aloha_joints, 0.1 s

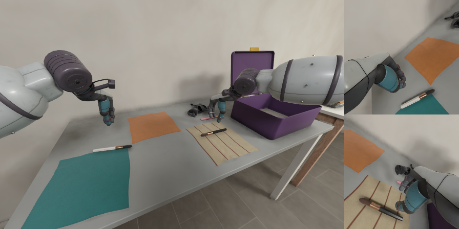R joints -12 113 46 104 82 -49 36, 797 -428 876, 1 1 -100, 100 5 1, 38, tips 21 29 153, 30 87 154, 6 87 154. L joints 122 42 -68 109 60 -88 56, 803 110 938, 1 0 -100, -100 9 -1, 0, tips 21 -49 153, 30 -64 154, 6 -64 154. Torso joints 239. Base. Head -16 28. Camera 278 -25 1213, 85 -24 -47, -28 -96 0
[2.132, 0.740, -1.186, 1.900, 1.039, -1.536, 0.975, 0.00, 0.021, -0.049, 0.153, 0.030, -0.064, 0.154, 0.006, -0.064, 0.154, -0.209, 1.966, 0.810, 1.811, 1.424, -0.847, 0.634, 0.32, 0.021, 0.029, 0.153, 0.030, 0.087, 0.154, 0.006, 0.087, 0.154, 0.239, 0.000, 0.000, 0.000, -0.281, 0.485]

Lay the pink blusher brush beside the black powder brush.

[2.131, 0.740, -1.186, 1.900, 1.040, -1.536, 0.975, 0.00, 0.022, -0.052, 0.152, 0.029, -0.062, 0.154, 0.006, -0.063, 0.154, -0.246, 2.021, 0.817, 1.689, 1.503, -0.811, 0.550, 0.32, 0.021, 0.028, 0.153, 0.030, 0.087, 0.154, 0.006, 0.087, 0.154, 0.239, 0.000, 0.000, 0.000, -0.281, 0.485]
